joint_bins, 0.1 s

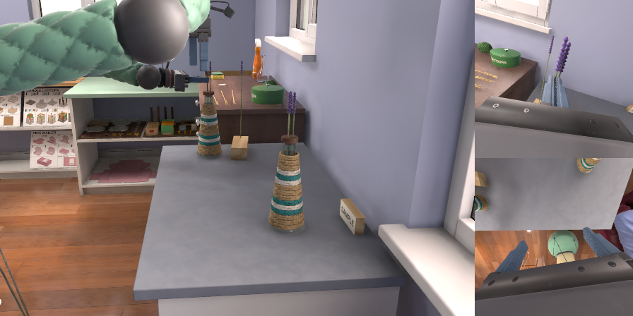R joints 104 28 -85 99 -76 99 -107, 740 -2 413, 0 0 -100, 0 -100 0, 110. L joints 86 73 -97 116 -9 -41 -82, 866 432 295, 100 -4 -8, -4 -100 0, 2. Torso joints 628. Base. Camera 462 -1205 574, 29 90 -33, 95 -31 0

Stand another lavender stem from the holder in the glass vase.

128 128 128 128 128 128 128 255 128 128 128 128 127 128 128 35 128 128 128 128
